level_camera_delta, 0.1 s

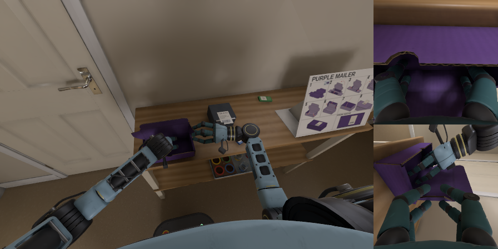R 36 515 343, -98 17 12, -17 -98 -3, 17, tips 19 -17 131, 19 16 131, -19 14 130, -19 -17 131. L -111 600 334, -10 86 51, -98 0 -20, 106, tips 19 62 131, 19 -61 131, -19 -60 131, -19 60 131. Base. Head -12 53. Camera 1425, 0 80 60, 100 0 0

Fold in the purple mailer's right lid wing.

R474501490500499500501t500500500i500501500m500505502r500499501 L499510499500501500485t501495501i500502501m500500500r500500501 B500500500
